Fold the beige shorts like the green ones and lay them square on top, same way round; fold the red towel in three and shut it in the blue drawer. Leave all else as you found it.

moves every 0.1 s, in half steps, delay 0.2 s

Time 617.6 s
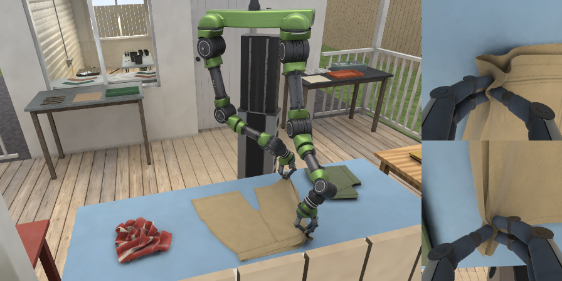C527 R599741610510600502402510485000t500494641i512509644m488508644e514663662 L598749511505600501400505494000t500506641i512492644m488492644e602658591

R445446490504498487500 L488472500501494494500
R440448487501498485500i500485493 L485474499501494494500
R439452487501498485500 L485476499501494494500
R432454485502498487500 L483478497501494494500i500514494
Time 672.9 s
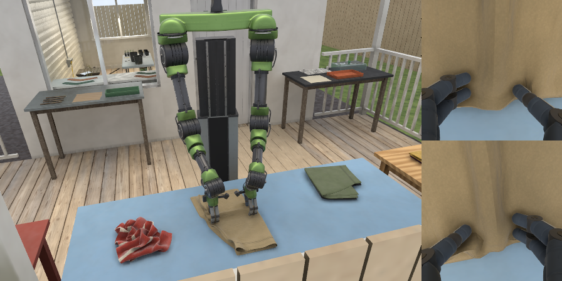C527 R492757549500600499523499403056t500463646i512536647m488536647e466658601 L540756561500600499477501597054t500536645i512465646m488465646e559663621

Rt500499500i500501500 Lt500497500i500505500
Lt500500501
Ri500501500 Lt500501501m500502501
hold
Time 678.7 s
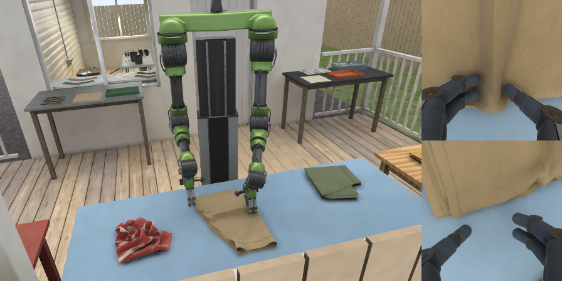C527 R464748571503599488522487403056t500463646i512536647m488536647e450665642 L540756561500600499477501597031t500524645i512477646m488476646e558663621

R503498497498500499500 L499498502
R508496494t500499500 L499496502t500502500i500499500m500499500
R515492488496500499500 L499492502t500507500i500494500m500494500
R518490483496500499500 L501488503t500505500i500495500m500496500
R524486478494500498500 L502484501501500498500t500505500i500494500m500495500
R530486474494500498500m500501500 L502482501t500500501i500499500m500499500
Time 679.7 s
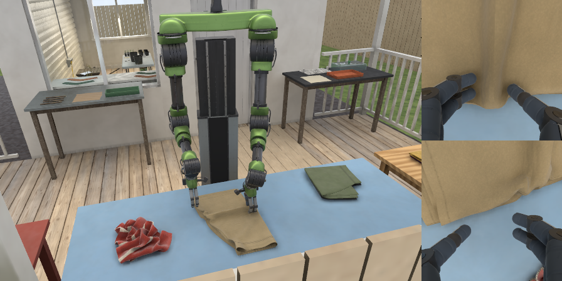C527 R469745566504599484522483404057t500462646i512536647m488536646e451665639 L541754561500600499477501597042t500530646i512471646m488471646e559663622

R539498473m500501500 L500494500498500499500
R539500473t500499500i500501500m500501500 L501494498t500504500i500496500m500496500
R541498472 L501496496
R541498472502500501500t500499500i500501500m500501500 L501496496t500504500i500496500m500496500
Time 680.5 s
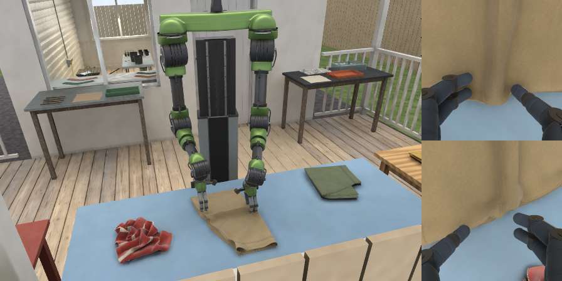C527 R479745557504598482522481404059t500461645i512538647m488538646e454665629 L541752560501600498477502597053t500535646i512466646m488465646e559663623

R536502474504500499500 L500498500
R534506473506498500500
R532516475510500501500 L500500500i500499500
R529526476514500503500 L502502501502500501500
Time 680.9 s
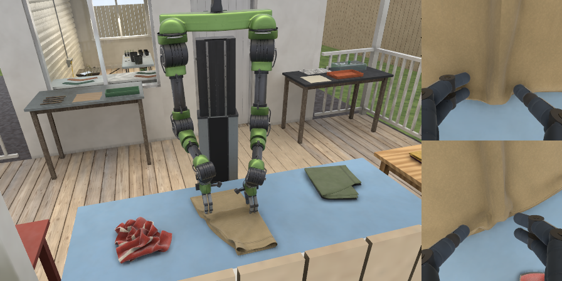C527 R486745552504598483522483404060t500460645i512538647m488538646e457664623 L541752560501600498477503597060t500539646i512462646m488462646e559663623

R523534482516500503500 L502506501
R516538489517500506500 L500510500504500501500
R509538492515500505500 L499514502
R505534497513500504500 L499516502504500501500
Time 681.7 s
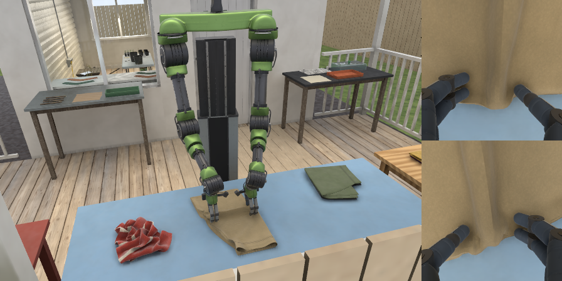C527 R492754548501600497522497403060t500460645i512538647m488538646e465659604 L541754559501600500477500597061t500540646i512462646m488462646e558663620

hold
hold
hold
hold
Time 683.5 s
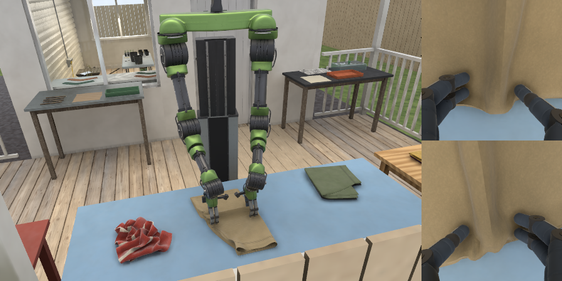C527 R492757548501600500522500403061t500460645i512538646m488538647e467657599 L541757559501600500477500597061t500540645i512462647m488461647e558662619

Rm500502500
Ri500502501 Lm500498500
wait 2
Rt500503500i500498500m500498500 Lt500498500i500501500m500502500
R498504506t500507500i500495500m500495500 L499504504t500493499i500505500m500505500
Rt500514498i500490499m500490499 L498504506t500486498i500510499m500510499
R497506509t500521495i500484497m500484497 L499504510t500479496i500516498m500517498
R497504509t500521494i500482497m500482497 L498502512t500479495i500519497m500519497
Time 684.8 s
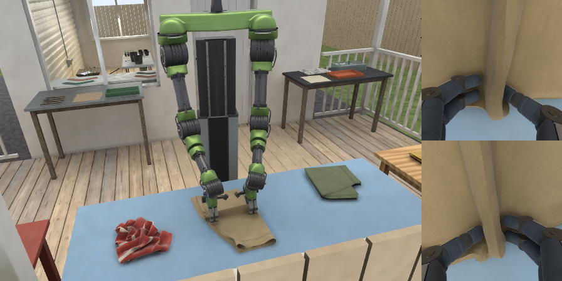C527 R492757548501600500522500403023t500482641i512522644m488523644e466658600 L541757560501600500477500597023t500518641i512478644m488477644e558663619

R496502511t500487504i500508502m500508502 L497502509t500513504i500491503m500491503
Rt500491503i500506502m500506502 L497502509i500494502
R497506509t500494502i500505502 L497504508t500505502i500495502
R497506509t500501501i500500501m500500501 L497506508t500499500i500499501m500499501
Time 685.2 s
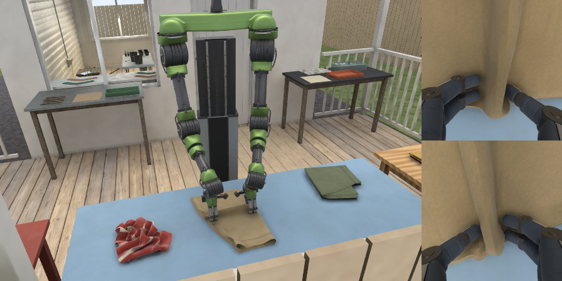C527 R491757550501600500522500403031t500475644i512524645m488524645e466658602 L540757561501600500477500597032t500525644i512476645m488476645e558663620

R497506509t500506499i500496500m500496500 Lt500492498i500505499m500505499
R496506511t500512496i500491498m500491498 L499504508t500484495i500511497m500511497
R496506511t500518493i500486496m500486496 L499504510t500478492i500517495m500517495
R496504511t500518493i500484496m500484496 L499502510t500479492i500518495m500517495
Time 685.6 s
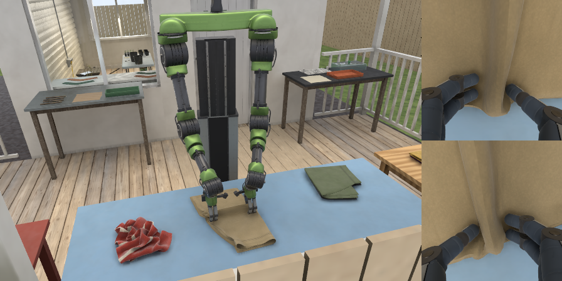C527 R491757550501600500522500403033t500475645i512525646m488526646e465659603 L540757562501600500477500597035t500526645i512475646m488475646e558663621

R498502512t500512496 L497502509t500486495i500513497m500513497
R499502510i500492498 L497502509t500492498
R499502510t500505500i500495499m500494499 L499502510t500494499i500508499m500507499
R497504509i500494499m500494499 L499504510
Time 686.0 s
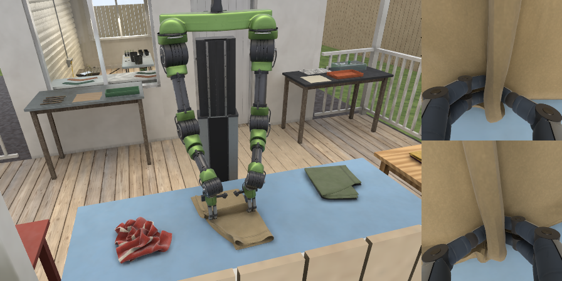C527 R491757552501600500522500403006t500490640i512513644m488514644e465659604 L540757563501600500477500597006t500510640i512487643m488487643e558663622

R497504509 L499504510
R496506511t500510496i500490497m500490497 L498506512t500491497i500510497m500510497
R496506513 L498504512
R496506513t500515493i500486495m500485495 L498504512t500486494i500514495m500514495
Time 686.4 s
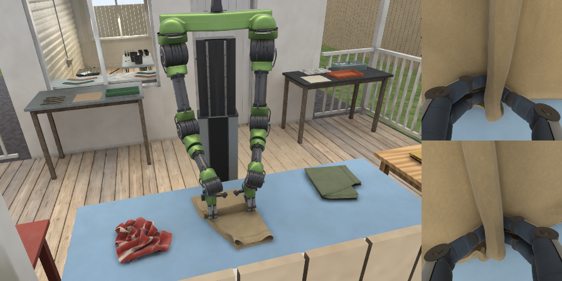C527 R491757552501600500522500403006t500490642i512513644m488514644e465660605 L540757564501600500477500597006t500510641i512487644m488487644e559663623

R496506513 L498506512t500485493i500516494m500515494
R496506511t500516492i500484494m500484494 L498506512t500484492
R496506511 L498504512m500515494
R496504511
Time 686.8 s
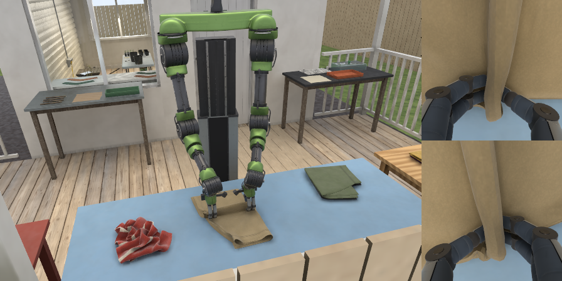C527 R490757553501600499522499403005t500491641i512513644m488514645e464660606 L539757565501600500477500597005t500509641i512487644m488488644e559664624

Rm500484494
R497506509
hold
R497506508
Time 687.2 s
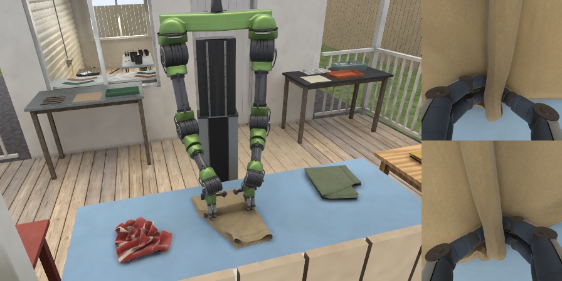C527 R490757554501600499522499403004t500491641i512512644m488513645e464660607 L539757566501600500477500597005t500509641i512487644m488488644e559664625

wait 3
R497498508497500501500 L500498506498500499500
R497492508494500500500 L500490506494500498500
R497480508488500498500 L500480506488500498500
R498468506484500497500 L501468503482500496500i500516494m500515494
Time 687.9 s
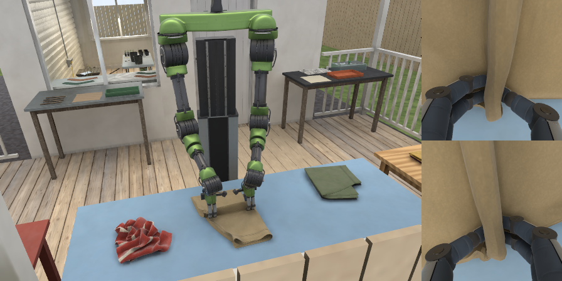C527 R490757554501600499522499403004t500491641i512512645m488513645e464661608 L539757566501600500477501597005t500509641i512487645m488488644e559664625

R499456502478500495500i500484493m500484493 L501456498476500496500
R501448498475500494500t500517491 L501448496472500495500i500517493m500516494
R501444496472500495500 L502444494472500495500
R501442492472498495500t500517492 L501442490473500493500t500483492
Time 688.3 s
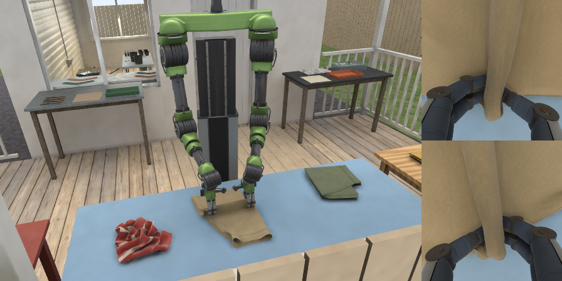C527 R490752554502600490522490403004t500491641i512512645m488513645e461663615 L539752566502599490477510597005t500510641i512487645m488488645e560665632

R503442486472498495500 L503444484475500494500m500516493
R504444480475498494500 L504444480475498494500
R506444475475498494500m500483493 L506446477475498494500
R506446468475498494500i500483493 L508444471475498494500i500518492
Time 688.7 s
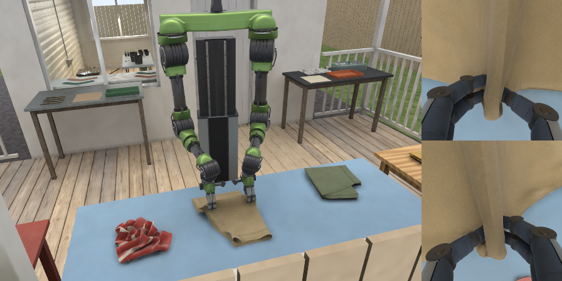C527 R490744553505597476523476406004t500492642i512512645m488513645e457665624 L540744564506597476478524594005t500509642i512487645m488488645e562665641

R508446465475498494500 L508446469475498494500
R509448461477498494500 L507446466475498494500m500517492
R509448461477498494500m500482492 L508448465477498494500
R509450459477498494500 L508450465477498494500
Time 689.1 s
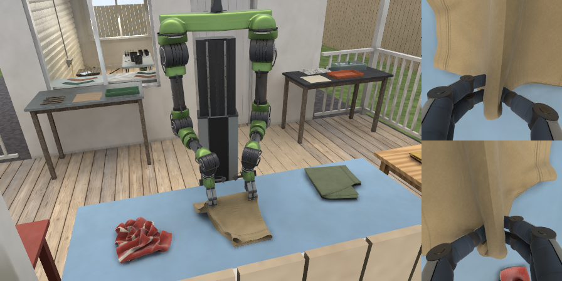C527 R491737548508593465523464409004t500492641i512513645m488513646e455665629 L541737560508594466478535591005t500509641i512487646m488488645e563665645

R509452461477498494500 L509452465478498495500
R509452459478496495500i500482492 L507454466478496495500t500483492
R509452459481496494500 L507454466481496494500
R509452459483496494500 L507454466483494494500
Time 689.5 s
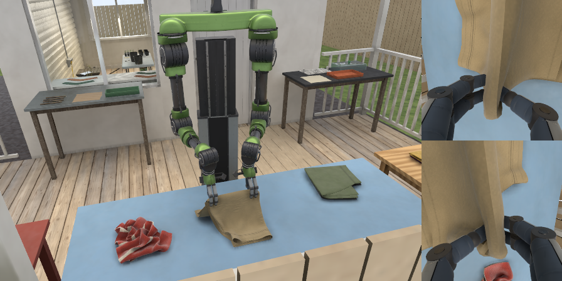C527 R493729541511588455522453414004t500492641i512513646m488513646e454665630 L542729554511588455478547586004t500509641i512487646m488488645e564665647

R510454457485496495500t500517491 L508454465485494495500
R510456457485496495500 L508454463485494495500
R511456455485494495500 L508456463485496495500
R511458455485494495500 L510458463485496495500
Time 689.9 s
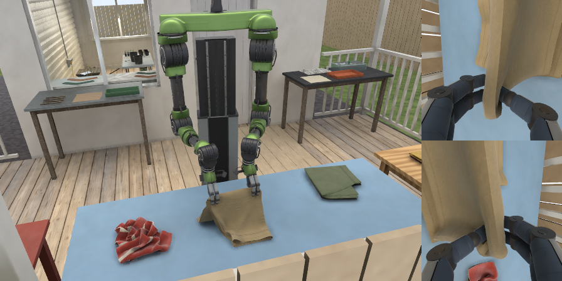C527 R495721534515583446523444420003t500492641i512513646m488513646e454665629 L543721547515583446477556580004t500508641i512487646m488488646e564665646

R511458455485494495500 L510458463485496495500m500518492
R511458453484496497500 L508458463485494495500
R511458453484496497500 L509458461485494495500
R511460453485496495500 L509460461485494495500
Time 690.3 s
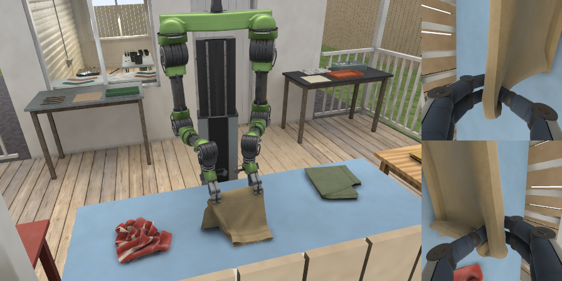C527 R497715526519578441523438425003t500492641i512513646m488514646e456665626 L545715541519578441477562575004t500508641i512487646m488487646e563665644

R512460451485496495500t500516492 L509462461485496495500
R510462451485496495500 L509462461485496495500i500519491
R512464451485494495500 L507462460485496495500
R512464451487494496500 L509462461487494496500
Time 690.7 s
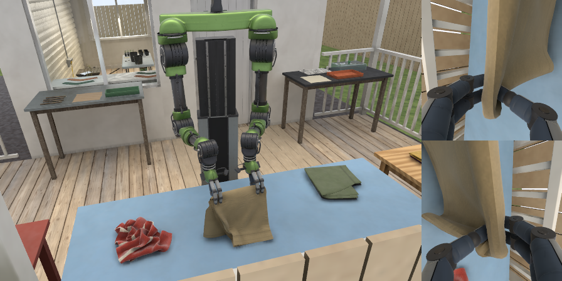C527 R498709519522573435523432431003t500493641i512513646m488514646e457664623 L546709535522573435477568569004t500508641i512487646m488487646e562665641

R512464451489494496500 L508464463489494496500
R510464451491492497500 L509464461491492497500
R511466449491492497500 L509466461491492497500
R511468449491492497500 L507466460491492497500
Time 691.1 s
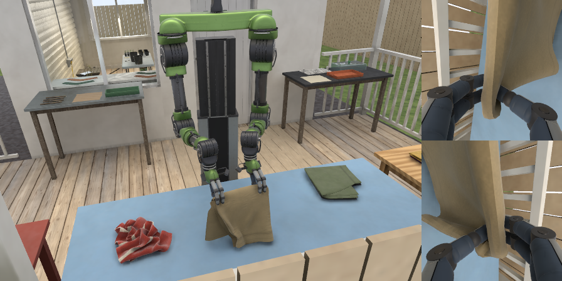C527 R500703511526568431524427436003t500493641i512513646m488514646e458664618 L548703528526568431476573564004t500508641i512487646m488487646e561665638

R513466449491492495500 L507466460491492495500
R513466449491492495500 L507468460491492495500
R513466448493492496500 L507468460491492495500
R511468447492492497500 L507468460491492497500
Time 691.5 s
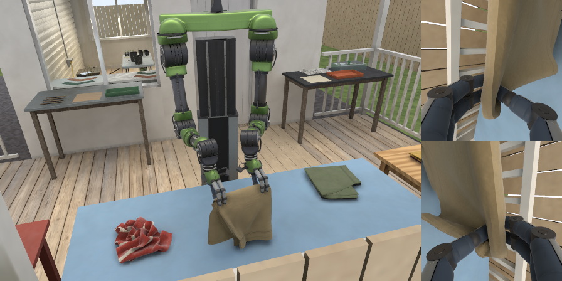C527 R502699504529565430525424440003t500493641i512513646m488514646e460662613 L549699522529565430475576560004t500508641i512487646m488487646e560665633

R513468448492492497500 L508468458491492497500
R513470448491492497500 L509470459492492497500
R514470446491492497500 L509470459493492496500
R514470446491492497500 L508472458493492496500
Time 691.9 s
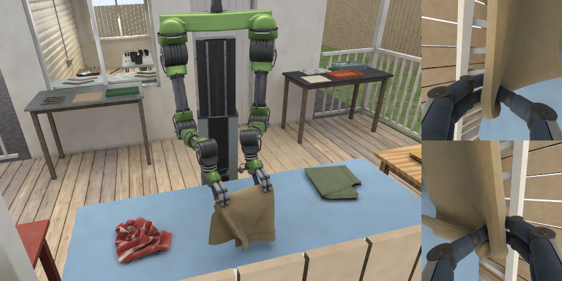C527 R504694495533562429526421444003t500493641i512513646m488514646e462660606 L550694516534561428474579556004t500508641i512487646m488487646e558664628

R514472446491492495500 L508472458491492495500
R514472446491492495500 L508472458491492497500
R513474449 L506474462491494497500
R511478455492494497500 L506478468492494497500
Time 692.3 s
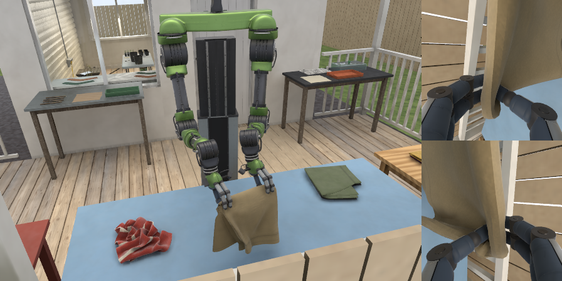C527 R506690487538558428527418449003t500493641i512513646m488514646e464658599 L552690509538558428474582552004t500508641i512487646m488487646e557663622

R509482465 L504482474
R506486475494496498500 L504486482496496499500
R503490484 L501490490
L501494496
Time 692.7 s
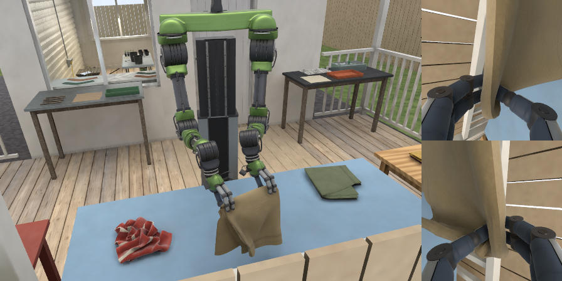C527 R509687478541554427527416453003t500493641i512513646m488514646e465655593 L553687503541554427473584547004t500508641i512487646m488487646e556662617

hold
hold
hold
hold
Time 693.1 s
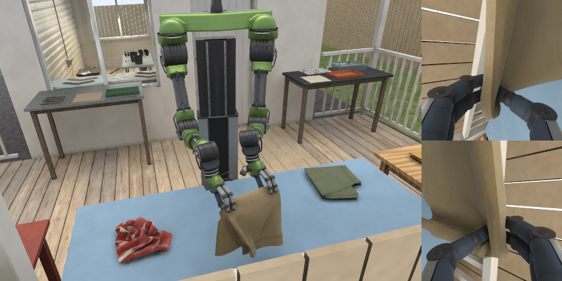C527 R509686476542553427527415454003t500493641i512513646m488514646e465654592 L553686502542554427473584547004t500508641i512487646m488487646e555662616

hold
hold
hold
hold
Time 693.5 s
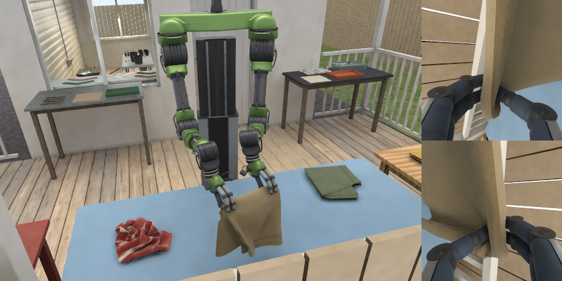C527 R509686476542553427527415454003t500493641i512513646m488514646e465654592 L553686501542554427473584547004t500508641i512487646m488487646e555662616

hold
hold
hold
hold
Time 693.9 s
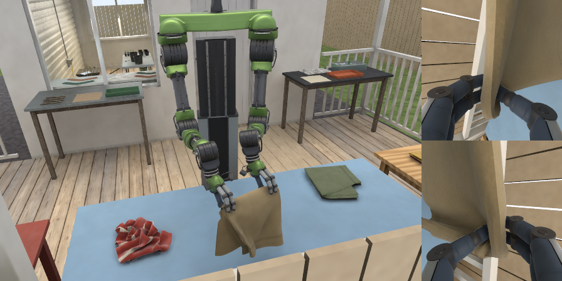C527 R509686476542553427527415454003t500493641i512513646m488514646e465654592 L553686501542554427473584547004t500508641i512487646m488487646e555662616

hold
hold
hold
hold
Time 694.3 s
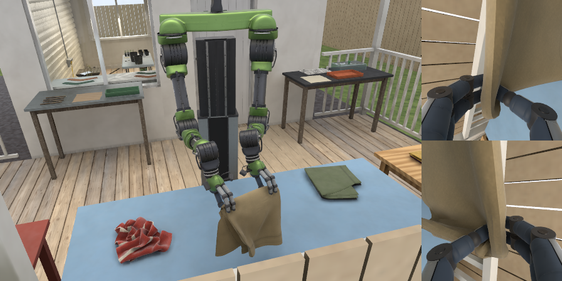C527 R509686476542553427527415454003t500493641i512513646m488514646e465654592 L553686501542554427473584547004t500508641i512487646m488487646e555662616

hold
B500500501
B500501506
B501504514
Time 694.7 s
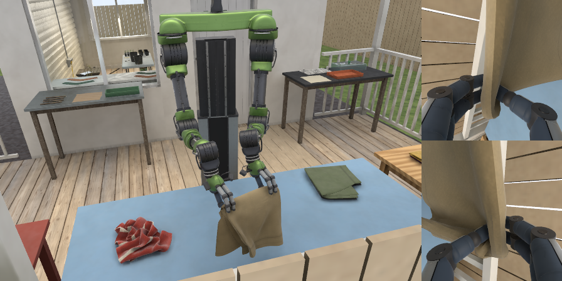C527 R509686476542553427527415454003t500493641i512513646m488514646e465654592 L553686501542554427473584547004t500508641i512487646m488487646e555662616

B502507524
B503509533
B503511542
B504513550
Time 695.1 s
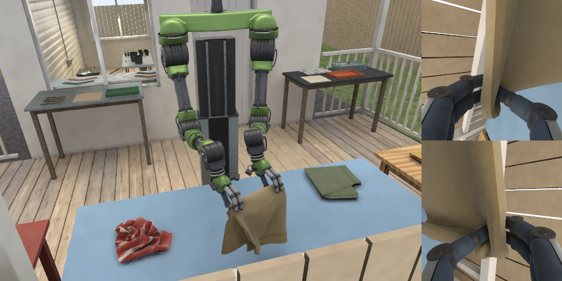C527 R516686477545553428528415455003t500493641i512513646m488514646e469654590 L559686503545554428472584546004t500508641i512487646m488487646e558662617

B504515557
B505517564
Lt500484492 B505519570
B505520575
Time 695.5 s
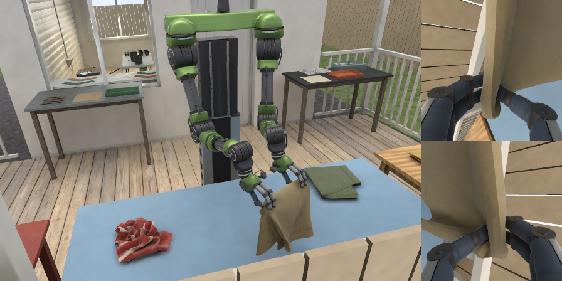C527 R552686479556553436535415460003t500493641i512513646m488514646e484654584 L590686512555554437465584541004t500508641i512487646m488487646e569662624

B505521579
B505522583
B506523585
B506523586
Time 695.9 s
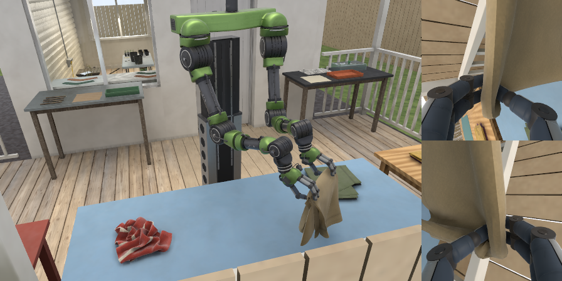C527 R592686490567553448542415467003t500493641i512513646m488514646e508654580 L623686530566554448458584533004t500508641i512487646m488487646e583662637

B506523586
B505523586
Rt500516492 B505522584
B505521581
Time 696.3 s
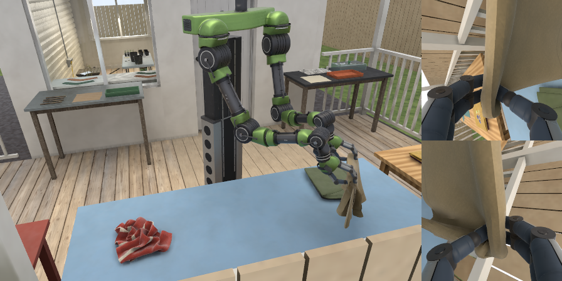C527 R640686515577553466549415479003t500493641i512513646m488513646e537654582 L661686561577554466451584522004t500508641i512487646m488487646e595662655

Li500519491 B505520577
B505519572
B505518566
B504516559
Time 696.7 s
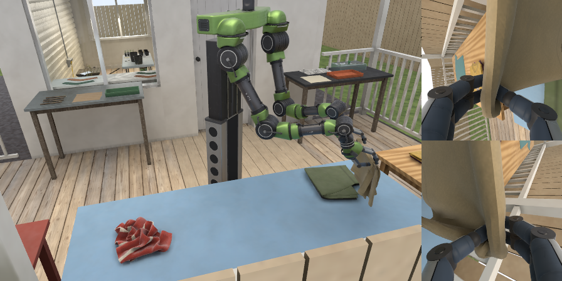C527 R683686554584553487553415492003t500493641i512513646m488513646e563654590 L691686604583554487447584508003t500508641i512487646m488487646e602662674

B504514552
B503511545
B503509536
B502507527
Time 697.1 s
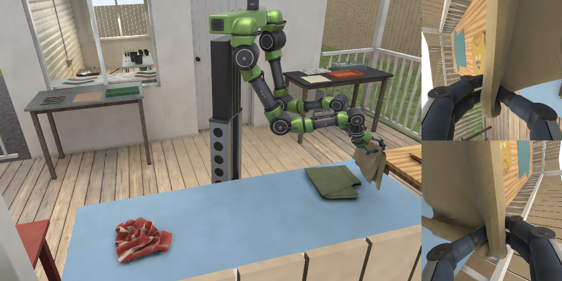C527 R704686583585553501553415501003t500493641i512512646m488513646e581654600 L704686634584554501446584499003t500508641i512487646m488487646e605662690

B501505517
B500502509
hold
hold
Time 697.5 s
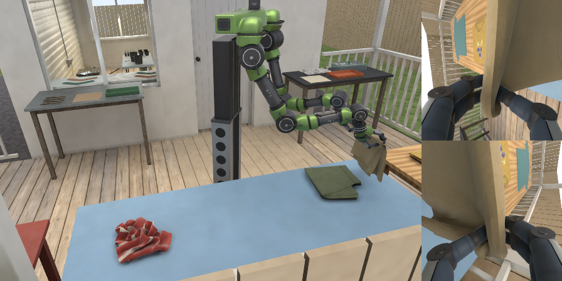C527 R711686596584553507553415505003t500493641i512512646m488513646e588654605 L708686647584554507446584496003t500508641i512487646m488487646e605662698

hold
R498498500
hold
hold
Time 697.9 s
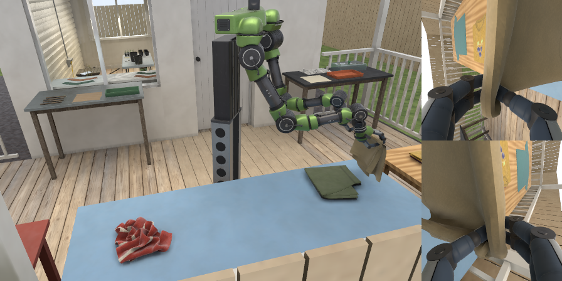C527 R711686597584553507553415505003t500493641i512512646m488513646e589654606 L707686647584554507446584495003t500508641i512487646m488487646e605662698

hold
hold
hold
hold
